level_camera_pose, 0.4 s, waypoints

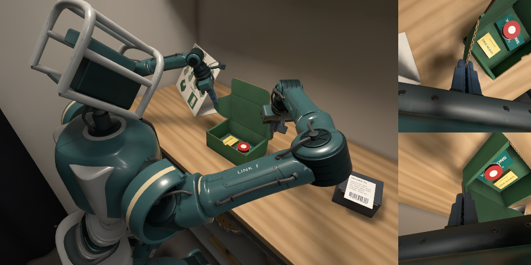R 255 501 677, 4 92 38, -100 6 -2, 2. L 56 501 896, 38 92 0, -12 6 -99, 2. Base. Camera 687, -2 60 80, 100 3 0
R564625419504592538400506498002 L514625474538592500488506401002 B500500500

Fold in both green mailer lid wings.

R553627422530588537419503558003 L515627463540588527551503414003
